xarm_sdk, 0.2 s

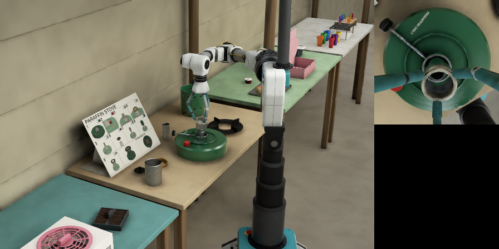R 352 -201 180, 0 0 -100, -100 0 0, 50, tips 0 -27 199, 28 17 199, -29 18 199. Base. Camera 223 2325 1288, 7 -91 -41, -100 -7 -1
arm.set_servo_cartesian([352.4, -200.7, 180.3, 179.9, -0.1, -90.0])
arm.set_gripper_position(243)
arm.move_thumb(0.0, -27.3, 198.5)
arm.move_index(28.4, 17.4, 199.3)
arm.move_middle(-28.7, 17.7, 199.2)
base.move(0.0, 0.0, 0.0)

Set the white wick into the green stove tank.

arm.set_servo_cartesian([355.2, -200.7, 174.6, 179.4, 0.0, -90.0])
arm.set_gripper_position(170)
arm.move_thumb(0.0, -22.8, 197.6)
arm.move_index(11.1, 12.5, 195.3)
arm.move_middle(-10.7, 13.6, 195.2)
base.move(0.0, -0.2, 0.0)
